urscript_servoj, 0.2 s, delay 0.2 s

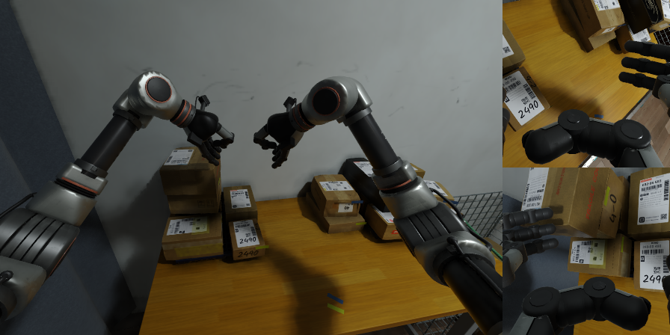R joints 73 27 -31 91 -114 89 -44, 671 -111 419, 58 52 -63, 16 -83 -54, 32, tips 0 25 98, 23 74 146, 0 74 146, -23 74 146. L joints 82 9 -39 63 -102 83 -73, 688 -50 416, 27 -71 -65, -54 -67 51, 32, tips 0 -24 98, 23 -74 146, 0 -74 146, -23 -74 146. Torso joints 627. Base. Camera 140 -14 636, 88 -14 -46, -15 -99 0
servoj([1.2811, 0.4745, -0.5349, 1.5824, -1.9950, 1.5452, -0.7695]) # right
rq_move(191) # right
set_thumb([0.000, 0.025, 0.098]) # right
set_index([0.023, 0.074, 0.146]) # right
set_middle([0.000, 0.074, 0.146]) # right
set_ring([-0.023, 0.074, 0.146]) # right
servoj([1.4242, 0.1588, -0.6890, 1.0979, -1.7847, 1.4506, -1.2721]) # left
rq_move(190) # left
set_thumb([0.000, -0.024, 0.098]) # left
set_index([0.023, -0.074, 0.146]) # left
set_middle([0.000, -0.074, 0.146]) # left
set_ring([-0.023, -0.074, 0.146]) # left
set_torso([0.627])
set_base([0.000, 0.000, 0.0000])

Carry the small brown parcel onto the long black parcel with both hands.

servoj([1.2785, 0.4781, -0.5322, 1.5823, -1.9921, 1.5440, -0.7727]) # right
set_index([0.023, 0.074, 0.147]) # right
set_middle([0.000, 0.074, 0.147]) # right
set_ring([-0.023, 0.074, 0.147]) # right
servoj([1.4259, 0.1549, -0.6909, 1.0928, -1.7864, 1.4498, -1.2728]) # left
set_index([0.023, -0.074, 0.147]) # left
set_middle([0.000, -0.074, 0.147]) # left
set_ring([-0.023, -0.074, 0.147]) # left
set_base([0.001, -0.016, 0.0000])
